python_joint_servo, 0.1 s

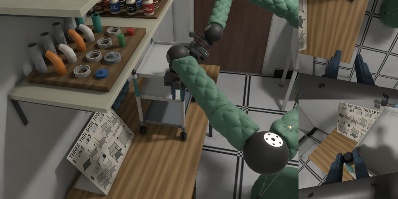R joints 105 33 -98 123 53 -49 -116, 715 109 487, 58 57 -59, 70 -71 0, 22. L joints 111 61 -100 114 -79 94 -37, 691 332 478, 2 1 -100, -100 -1 -2, 30. Torso joints 780. Base. Camera 446 1259 1298, 29 -70 -65, -95 -30 -10
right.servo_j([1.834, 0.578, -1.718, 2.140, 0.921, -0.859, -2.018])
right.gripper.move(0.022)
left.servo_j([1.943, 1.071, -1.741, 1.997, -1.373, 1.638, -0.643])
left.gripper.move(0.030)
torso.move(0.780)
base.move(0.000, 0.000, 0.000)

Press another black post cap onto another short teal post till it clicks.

right.servo_j([1.830, 0.555, -1.710, 2.140, 0.917, -0.859, -2.009])
right.gripper.move(0.000)
left.servo_j([1.943, 1.070, -1.741, 1.998, -1.373, 1.638, -0.641])
